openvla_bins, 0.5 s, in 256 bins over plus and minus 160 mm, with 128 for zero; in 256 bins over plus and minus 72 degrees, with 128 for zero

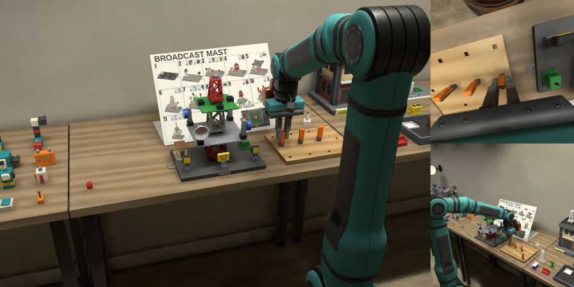R 211 -27 1401, 1 88 48, -96 13 -23, 15. Camera 707, 0 -88 -48

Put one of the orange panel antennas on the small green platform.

115 74 91 128 128 128 16
